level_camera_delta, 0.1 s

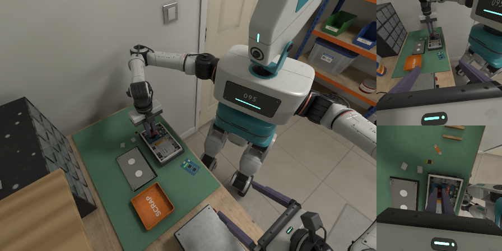R -173 699 484, 0 100 0, 79 0 61, 13. L 148 549 142, -49 58 65, 79 0 61, 128. Base. Camera 1648, 0 80 60, 100 0 0

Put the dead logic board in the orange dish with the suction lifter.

R502480478500492500487 L500500500500500500500 B500500500
